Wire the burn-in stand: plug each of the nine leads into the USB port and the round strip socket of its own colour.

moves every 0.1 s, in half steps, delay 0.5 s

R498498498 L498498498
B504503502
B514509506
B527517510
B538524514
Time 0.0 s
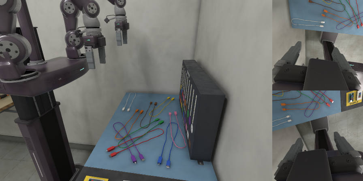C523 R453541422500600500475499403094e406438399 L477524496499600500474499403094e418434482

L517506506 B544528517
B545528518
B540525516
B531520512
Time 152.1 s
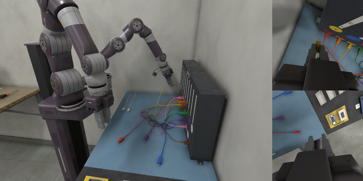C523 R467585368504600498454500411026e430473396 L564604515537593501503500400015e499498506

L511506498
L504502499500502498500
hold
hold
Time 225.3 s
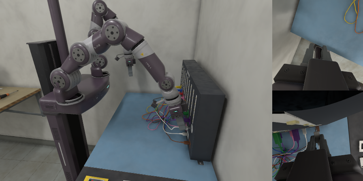C523 R549607389534594494483500402015e480503401 L486585523505600501513500401026e443472510

R530492491497502491500
R536490490496502489500
R530490491498500489500
R528490491
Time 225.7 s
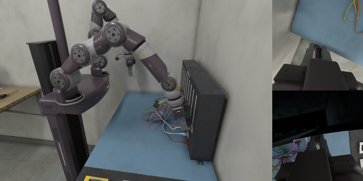C523 R551607388534594494483500402015e481505401 L486585523505600501513500401026e443472510

R518492491499502494500
R507494493498502498500
R503496494498500498500
R499496496498500498500
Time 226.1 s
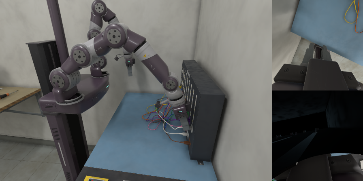C523 R553607388535594494482500402015e482506401 L485584523505600501513500401026e443472510

hold
hold
hold
R499496496500502500511
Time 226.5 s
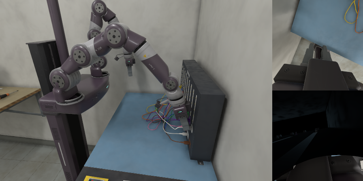C523 R553607388535594494483500402015e482506401 L486585523505600501513500401026e443472510

hold
hold
hold
hold
hold
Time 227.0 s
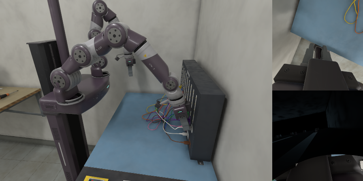C523 R553607388535594494483500401015e482506401 L486585523505600501513500401026e444472510

R494490501
R485474503500498500500
R465458502500492500500
R440450497500482502500
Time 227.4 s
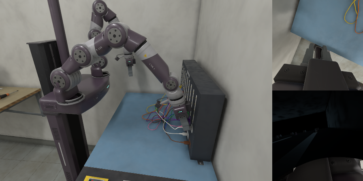C523 R553607388535594494483500402026e482506401 L486585523505600501513500401026e443472510

R420450494499472504500
R408456490501470506500
R401462487501468506500
R397468484501468506500
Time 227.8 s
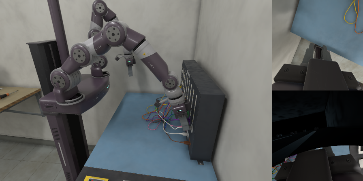C523 R552604388535594494483500401026e480503401 L486585523505600501513500401026e443472510

R397470484499468506500 L498498500
R395470484499468508500
R395470484499468508500
R397472484499468506500
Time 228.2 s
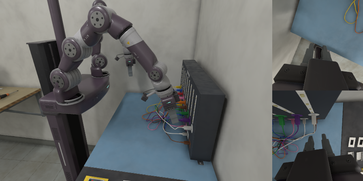C523 R536594386534594500500500400026e468491400 L486585523505600501513500401026e443472510

R403474485497470506500e440472504
R413478487497474506500e450478507 Le498502500
R427480489497478506500e459484511
R443484492499482506500
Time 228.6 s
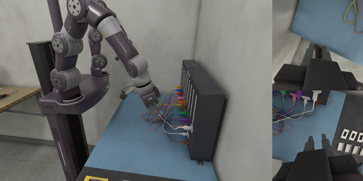C523 R514587383529595507524500403026e452482398 L486585523505600501513500401026e443472510

R456488494499486504500
R472494495
R484496497500498502500
R494498499500498502500
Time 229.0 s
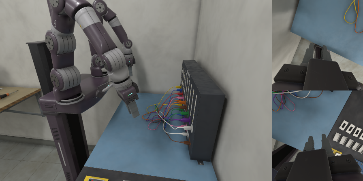C523 R493581379524596512545499411026e438475399 L486585523505600501513500401026e444472510

hold
hold
hold
hold
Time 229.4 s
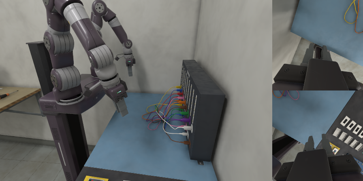C523 R484578378521597513554500416026e432474401 L486585523505600501513500401026e443472510

hold
hold
hold
hold
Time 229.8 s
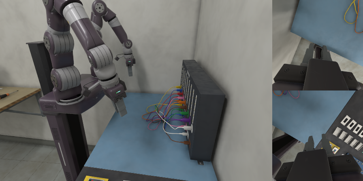C523 R483578377521597513555500416026e432473401 L486585523505600501513500401026e443472510

hold
hold
hold
hold
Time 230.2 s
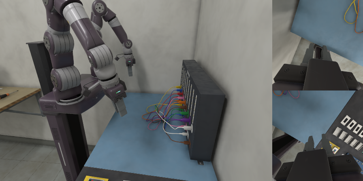C523 R483578377520597513555500416026e432473401 L486584523505600501513500401026e443472510

hold
hold
hold
hold
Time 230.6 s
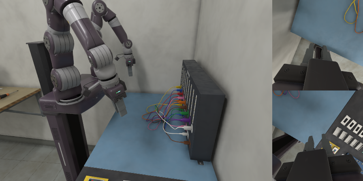C523 R483578377520597513555500416026e432473401 L486584523505600501513500401026e443472510

done
